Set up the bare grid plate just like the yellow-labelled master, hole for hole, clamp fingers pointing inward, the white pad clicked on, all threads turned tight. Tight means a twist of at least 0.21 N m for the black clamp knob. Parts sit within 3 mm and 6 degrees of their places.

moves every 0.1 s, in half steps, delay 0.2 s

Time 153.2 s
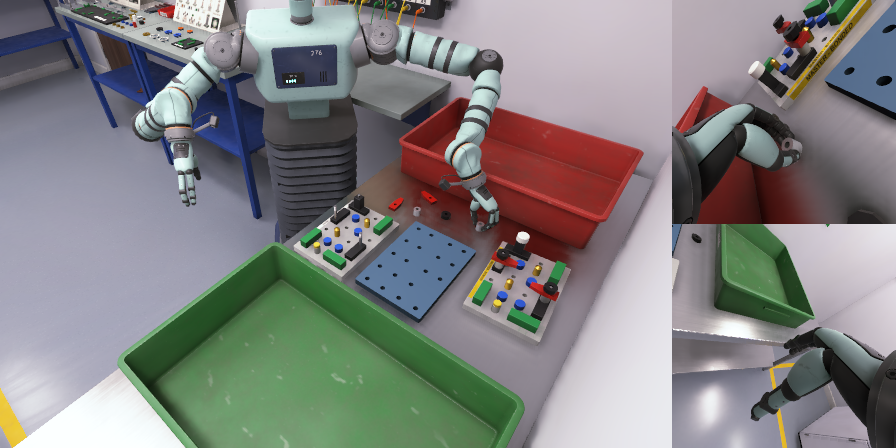C542 R414651451500600500508500400081t513490603i518589604m503590605e365643519 L598694462500600500427500568013t513473604i520447605m506448605e605615540

Lt501490497
hold
L499496502
L499494502
L499488502
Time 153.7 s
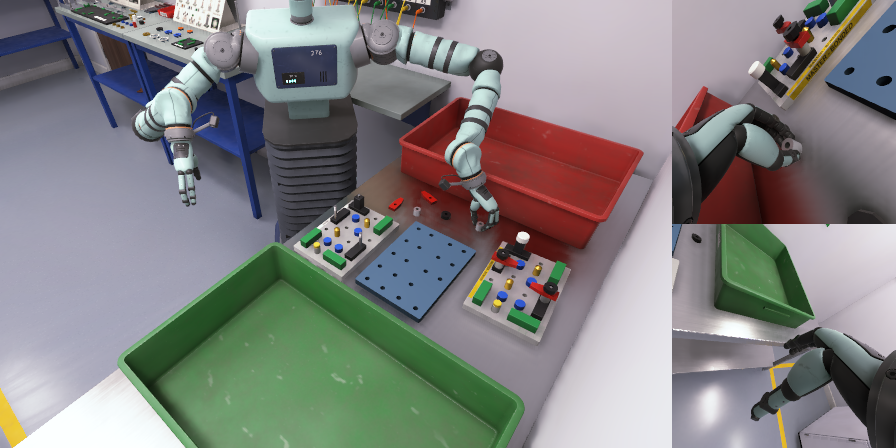C542 R414650451500600500508500400081t513490603i518589604m503590605e365643519 L598694462500600500427500568012t513473604i520447605m505449605e605615540

L499478502
L499466502
L497450503
L499442502
L499452502
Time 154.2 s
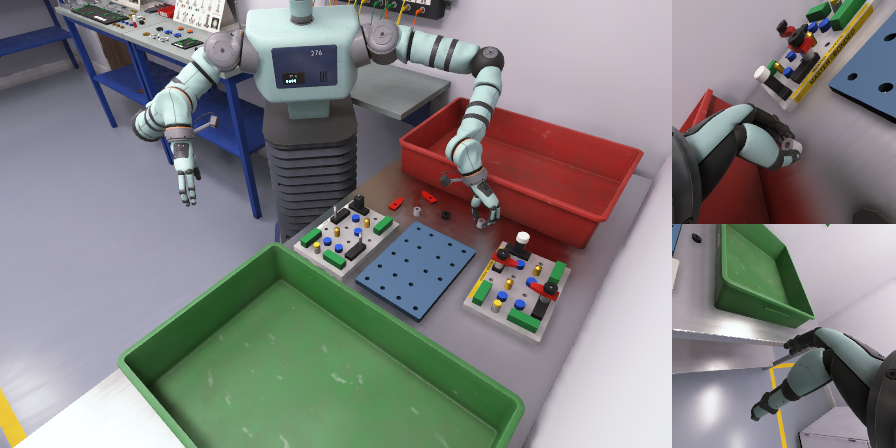C542 R414650451500600500508500400081t513490603i518589604m503590605e365643519 L598690462500600500427500568012t513473604i520447605m505449605e606613541

L499468502t500490497i499506498
L497482501
hold
hold
hold
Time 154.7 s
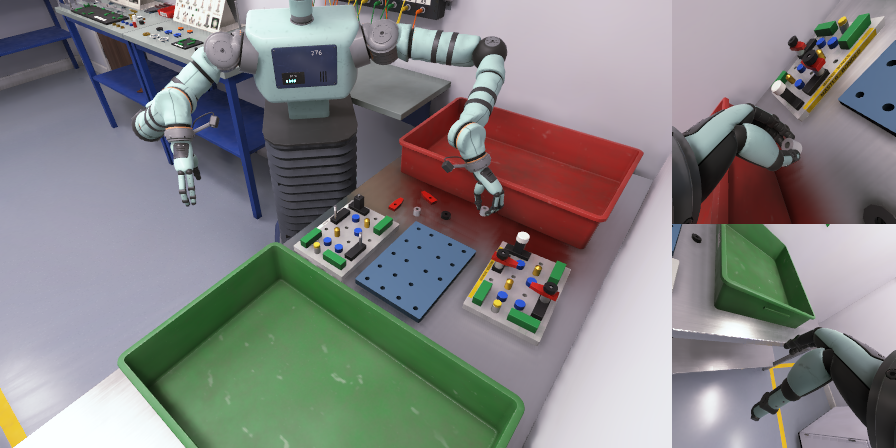C542 R414651451500600500508500400081t513490603i518589604m503590605e365643519 L598680462500600500427500568012t513473604i520447605m505449605e607608543

B500498501
B501491504
L499496502500502500500 B502481508
B504470511
B505461515
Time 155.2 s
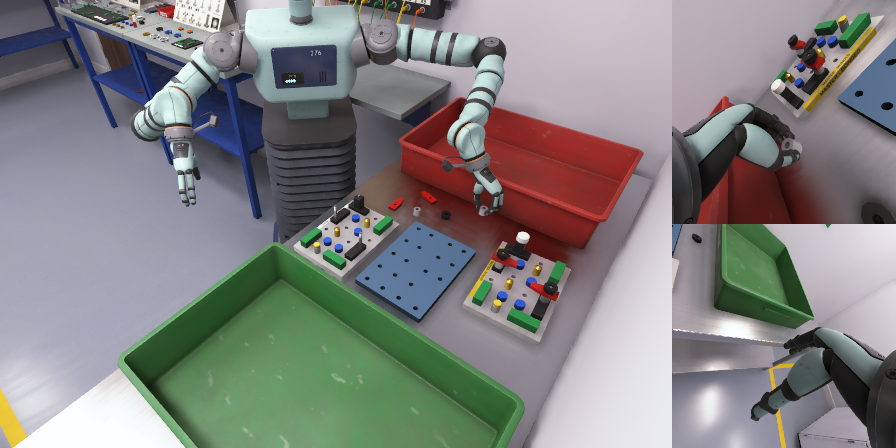C542 R413650451500600500509500400081t513490603i518589604m503590605e363643519 L597681463499600500427500568012t513473604i520447605m505449605e606608543

B506453519
B507446521
B508441523
B509437525
B509434526
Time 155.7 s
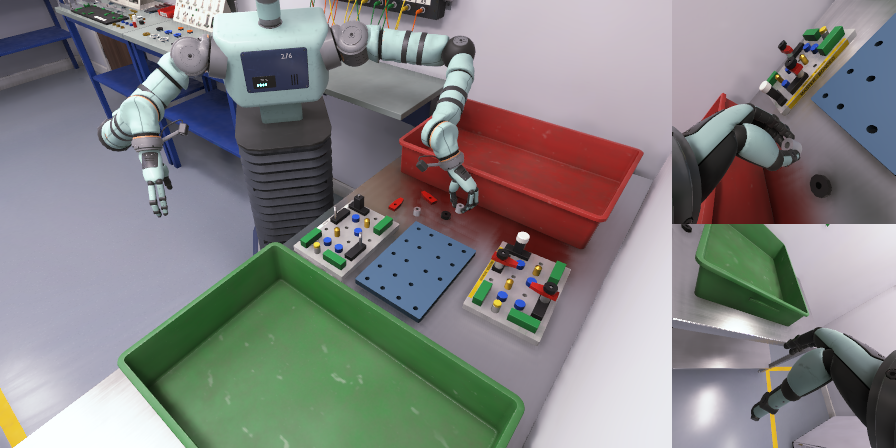C542 R397650441500600500516500401081t513490603i518589604m503590605e345643507 L580680465500600500423500563012t513473604i520447605m505449605e586607546

B509434526
B509435526
B508437525
B508441523
B507448520
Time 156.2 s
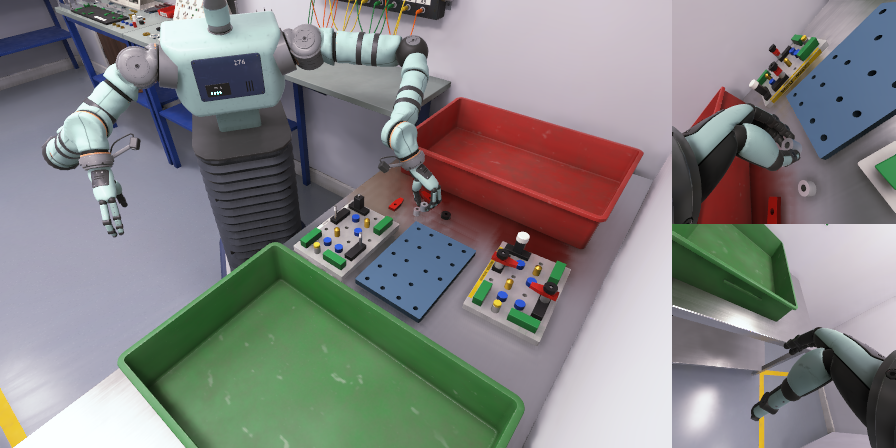C542 R376651425501600500525500403081t513490603i518589604m503590605e319643485 L556680467500600500417500555012t513473604i520447605m505449605e554607549

B506455518
B505463515
B503472511
B502482507
hold
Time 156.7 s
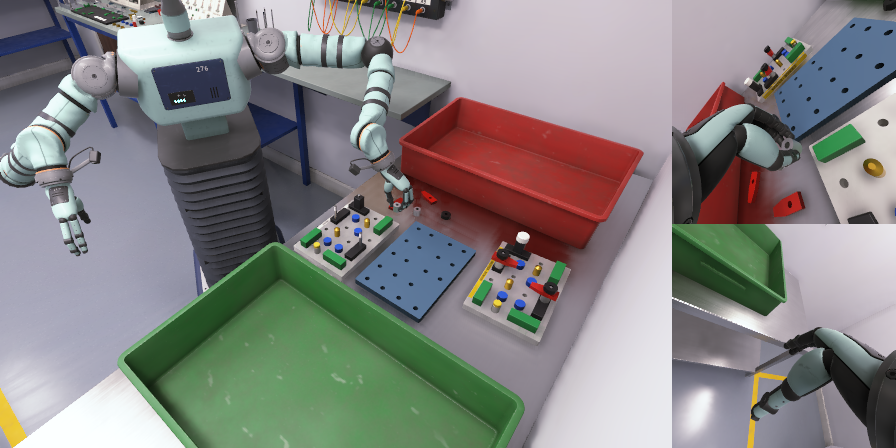C542 R363651412501600500532500405081t513490603i518589604m503590605e300643468 L539680467500600500413500550012t513473604i520447605m505449605e530607548

hold
hold
hold
hold
hold
